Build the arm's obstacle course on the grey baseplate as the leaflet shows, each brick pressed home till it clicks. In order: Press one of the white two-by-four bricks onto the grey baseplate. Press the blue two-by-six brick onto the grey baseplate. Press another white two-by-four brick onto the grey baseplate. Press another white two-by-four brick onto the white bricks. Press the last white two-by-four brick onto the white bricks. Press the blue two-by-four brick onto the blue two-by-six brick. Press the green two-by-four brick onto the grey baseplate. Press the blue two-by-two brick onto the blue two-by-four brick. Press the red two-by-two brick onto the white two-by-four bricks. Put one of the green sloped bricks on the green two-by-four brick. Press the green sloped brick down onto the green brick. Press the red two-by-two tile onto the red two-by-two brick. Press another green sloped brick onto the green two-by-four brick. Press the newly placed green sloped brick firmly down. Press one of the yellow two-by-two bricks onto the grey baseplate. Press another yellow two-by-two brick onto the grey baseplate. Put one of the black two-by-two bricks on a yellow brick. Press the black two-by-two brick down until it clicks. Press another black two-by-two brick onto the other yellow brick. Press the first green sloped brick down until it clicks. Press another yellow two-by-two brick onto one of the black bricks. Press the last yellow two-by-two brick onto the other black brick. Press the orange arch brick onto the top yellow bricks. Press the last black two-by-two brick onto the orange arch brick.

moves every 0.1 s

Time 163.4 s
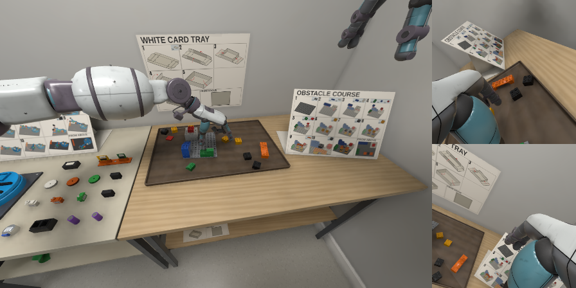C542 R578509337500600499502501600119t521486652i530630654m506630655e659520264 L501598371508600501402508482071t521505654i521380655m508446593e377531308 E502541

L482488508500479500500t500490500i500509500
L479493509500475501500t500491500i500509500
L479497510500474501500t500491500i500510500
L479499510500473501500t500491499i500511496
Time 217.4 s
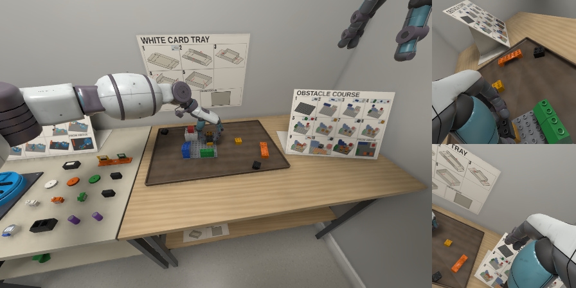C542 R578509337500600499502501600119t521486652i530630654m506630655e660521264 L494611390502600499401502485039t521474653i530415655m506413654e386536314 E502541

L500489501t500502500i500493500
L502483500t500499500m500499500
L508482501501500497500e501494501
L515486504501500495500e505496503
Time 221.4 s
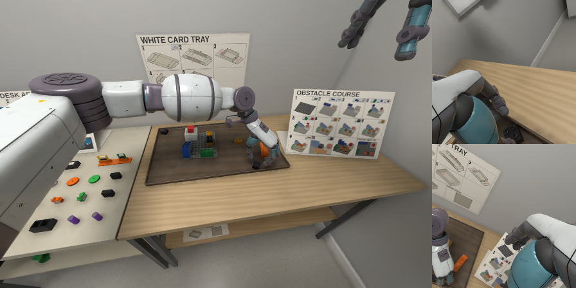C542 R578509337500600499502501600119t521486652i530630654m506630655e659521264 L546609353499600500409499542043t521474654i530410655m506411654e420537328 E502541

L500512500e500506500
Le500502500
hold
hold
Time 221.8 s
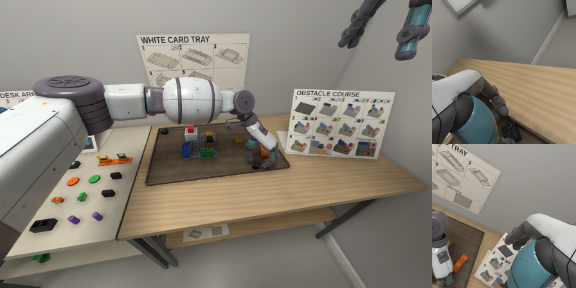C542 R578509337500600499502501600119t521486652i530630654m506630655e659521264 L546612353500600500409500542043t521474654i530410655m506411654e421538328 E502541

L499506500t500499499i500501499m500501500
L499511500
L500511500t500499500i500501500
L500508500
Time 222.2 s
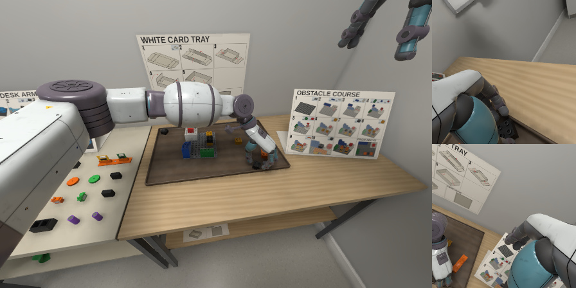C542 R578509337500600499502501600119t521486652i530630654m506630655e660521264 L546616353500600500409500542041t521473653i530411654m506411654e421540328 E502541

L497504501
L494501503
L491500504e492499498
L489500505e492498498
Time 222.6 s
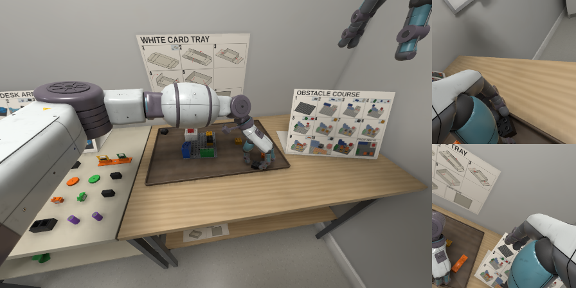C542 R578509337500600499502501600119t521486652i530630654m506630655e659520264 L543616354500600500409500542040t521472653i530411655m506411654e419541328 E502541

L489500505e492499498
L489500505e492501498
L491500505e493501498
L493500504e494500498
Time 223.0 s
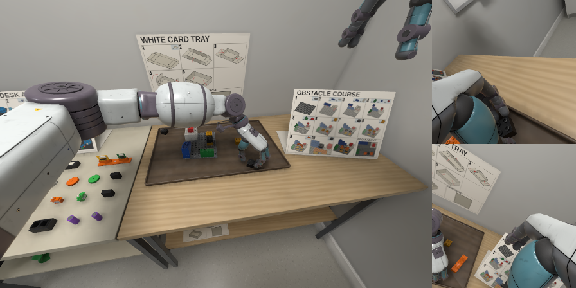C542 R578509337500600499502501600119t521486652i530630654m506630655e659521264 L539616356500600500409500542040t521472653i530412655m506412654e416541327 E502541

L498500501e500500500
L502501499e503500501
L504503499e504501501
L502505499e501502500
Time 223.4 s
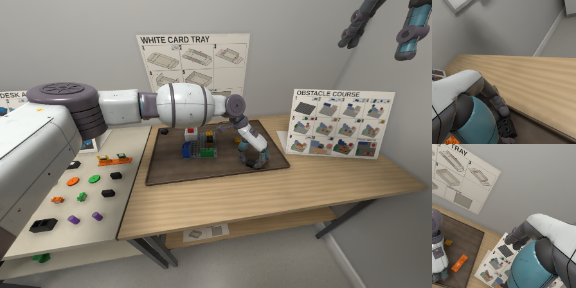C542 R578509337500600499502501600119t521486652i530630654m506630655e659521264 L539617356500600500409500542040t521472653i530412655m506412654e416542327 E502541

Le500502500
hold
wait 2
Lt500498500i500502500m500501500
Lt500495500i500505500m500505500
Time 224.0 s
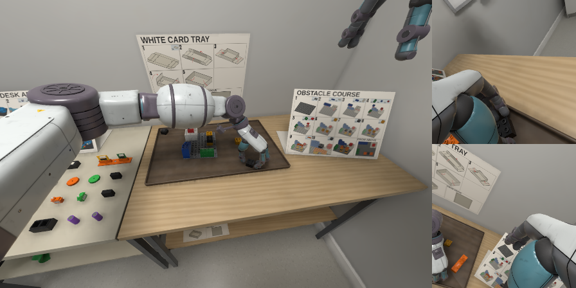C542 R578509337500600499502501600119t521486652i530630654m506630655e659520264 L539618356500600500409500542040t521472653i530412655m506412654e416542327 E502541

Lt500495500
Lt500495500i500505500m500505500
Lt500495500i500505500m500505500
Lt500500499i500505500m500505500
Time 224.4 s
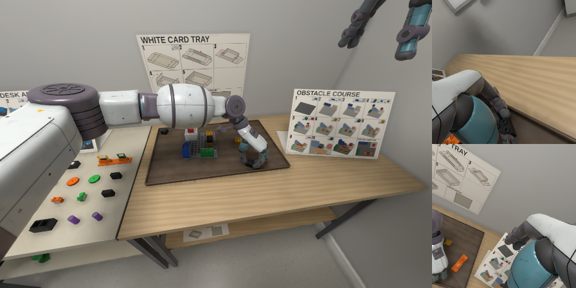C542 R578509337500600499502501600119t521486652i530630654m506630655e659520264 L539618356500600500409500542029t522467654i530418655m506417655e416542327 E502541

Lt500495498i499503499m500501499
Lt501483495i499508497m500503498
Lt502473492i499514495m501505497
Lt503473492i500516495m501507497
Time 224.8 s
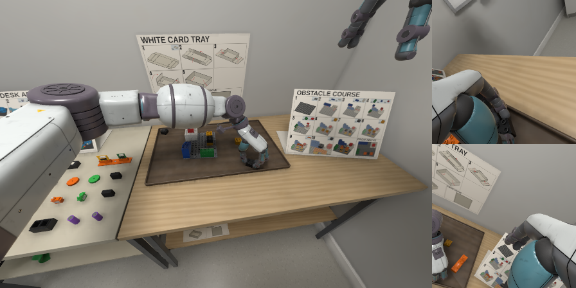C542 R578509337500600499502501600119t521486652i530630654m506630655e659520264 L539618356500600500409500542026t521465652i529419654m506418654e416542327 E502541

L500499500m500508498
L500492501
L499482502m500509497e496490499
L493471507500498499500e492483498
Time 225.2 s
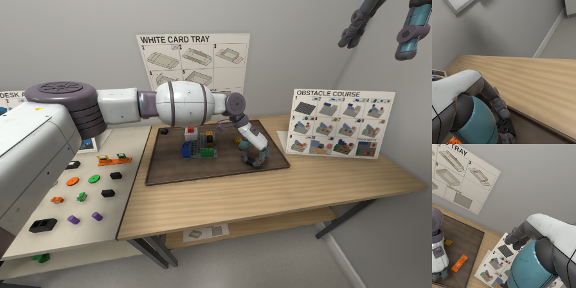C542 R578509337500600499502501600119t521486652i530630654m506630655e659520264 L539614356500600500409500542026t521465653i530419654m505418654e416540327 E502541

L486465513500496500500e487481496
L477469523499493500500e484485495
L470479532499491500500e480491493
L465490538500489500500e480495493
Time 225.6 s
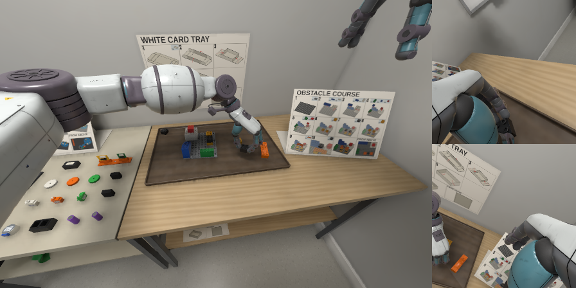C542 R578509337500600499502501600119t521486652i530630654m506630655e659520265 L532602363500600500406500535026t521465653i530419654m506418654e409534325 E502541

L464496539500488500500e481497493
L463500539500488500500e482500493
L464499539500489500500e484500493
L464500539500489500500e488501495
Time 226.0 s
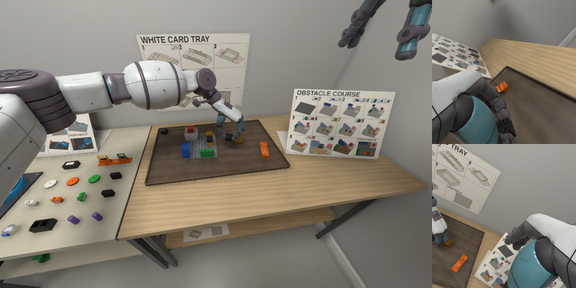C542 R578509337500600499502501600119t521486652i530630654m506630655e659520264 L514601382501600499401501516026t521465653i530419654m506418654e401533322 E502541

L464501539501489501500e488501494
L464502538501488501500e491500496
L465504537501489500500e493501497
L470508532501490500500
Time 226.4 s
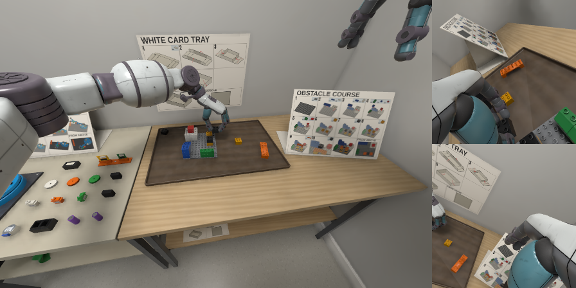C542 R578509337500600499502501600119t521486652i530630654m506630655e660521264 L499602398501600500400501500026t521465653i530419654m506418654e397534320 E502541

L477513525500492501500
L486516515
L494516507501498500500
L499510502
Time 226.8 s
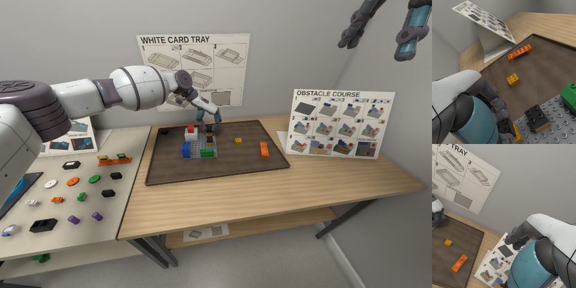C542 R578509337500600499502501600119t521486652i530630654m506630655e659521264 L492608406500600499400500492026t521465653i530419654m506418654e397538320 E502541

hold
hold
hold
L500502499500501499500
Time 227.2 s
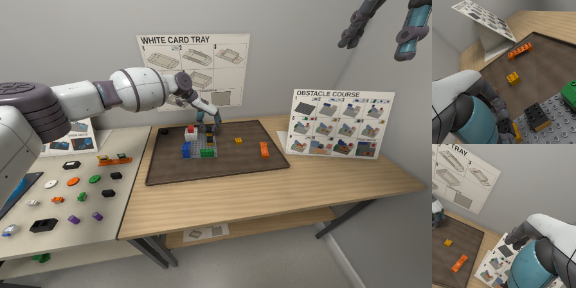C542 R578509337500600499502501600119t521486652i530630654m506630655e660521264 L492609406500600500400500492026t521465653i530419654m506418654e397539320 E502541

L500504499500501498500
L500506500
L500505500
L501504501
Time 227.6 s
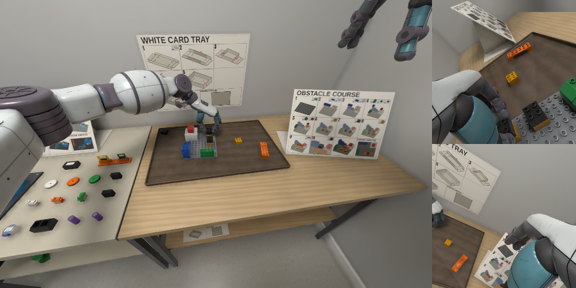C542 R578509337500600499502501600119t521486652i530630654m506630655e660521264 L492611405502600500400502493026t521465653i530419654m506418654e397541320 E502541

hold
L500501501
L498501500
L498501499
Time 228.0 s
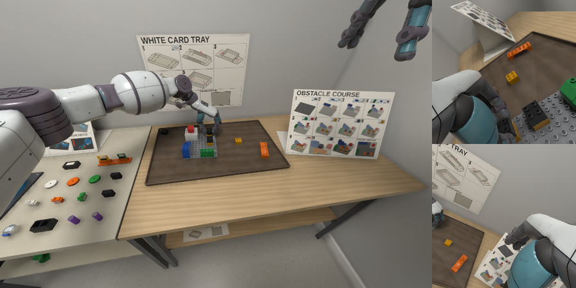C542 R578509337500600499502501600119t521486652i530630654m506630655e659521264 L492611406502600500400502493026t522465653i530419654m506418654e397541320 E502541

L499501498
L501501498
L502501498
L502501500
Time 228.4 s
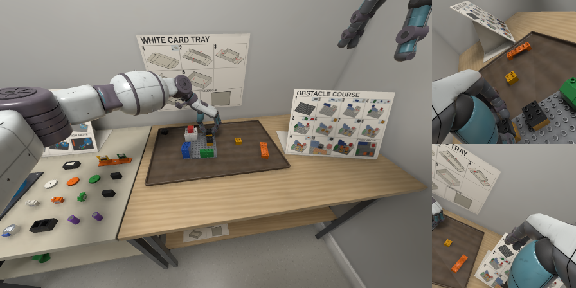C542 R578509337500600499502501600119t521486652i530630654m506630655e660521264 L492611405502600500400502493026t522465653i530419654m506418654e396541320 E502541

L502502501
L501506501e501500500
L499509501e500501500
L499512501
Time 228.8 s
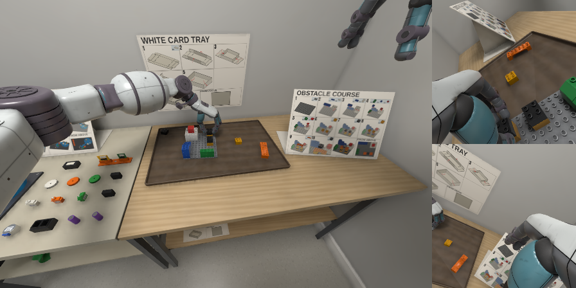C542 R578509337500600499502501600119t521486652i530630654m506630655e659521265 L492612406502600500400502492026t522465653i530419654m506418654e397541320 E502541

L499513501t502476493i499517495
hold
L500511501500500500500t502475492m501507497
L500507501
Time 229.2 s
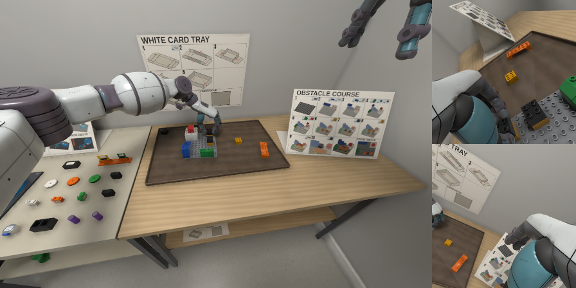C542 R578509337500600499502501600119t521486652i530630654m506630655e659521265 L492612406503600501400503492025t521465653i529419654m506418654e397541320 E502541

L499502501
hold
L500502501
hold
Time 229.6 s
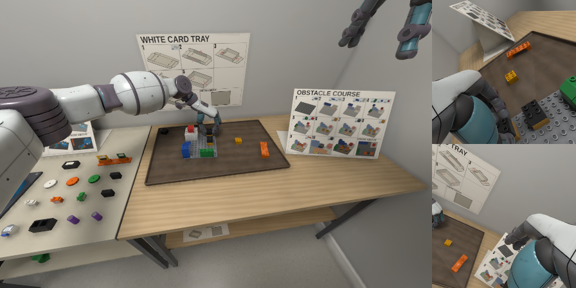C542 R578509337500600499502501600119t521486652i530630654m506630655e659520265 L492611405502600500400502492026t521464652i529419654m506418654e396541320 E502541

hold
L500501501t502481495i500513496m500506498
L500500501t501494499i500504499m500502500
Lt500501500i500499500m500499500
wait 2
Lt500501500i500499500m500499500
L500499500t500502500i500497500m500497500
L500496500t500506500i500494500m500494500
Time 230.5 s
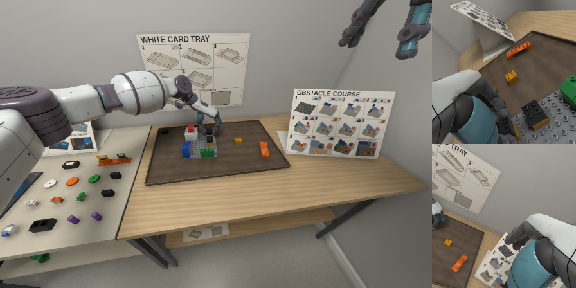C542 R578509337500600499502501600119t521486652i530630654m506630655e659520265 L492611405502600501400502492032t521468653i530416655m506415654e397541320 E502541

L500489498t500506500
L501482494m500498500e495489498
L505478480500500499500e486485493
L510480464500500498500e479484489
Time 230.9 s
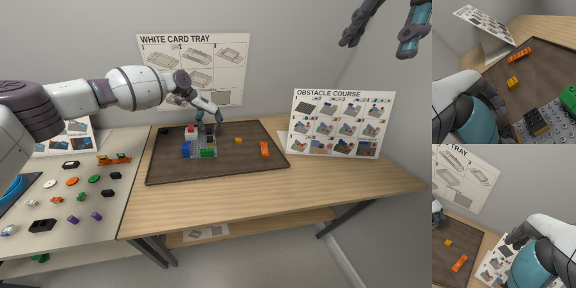C542 R578509337500600499502501600119t521486652i530630654m506630655e659520264 L493605402503600501400503492042t521473653i530411655m506411654e393537318 E502541

L514486451500500497500e472488484
L516495445500500497500e473493484
L514503448499500497500e476497485
L512506457499501497500e483499489
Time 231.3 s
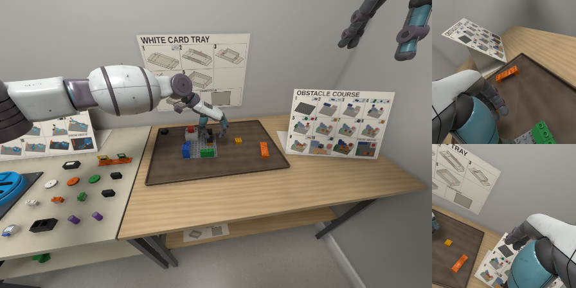C542 R578509337500600499502501600119t521486652i530630654m506630655e660521265 L500602381506600502401506492042t521473653i530411655m506411654e383533312 E502541

L508511471e489504493
L505512483499500498500e494505496
L503512493
L501511498
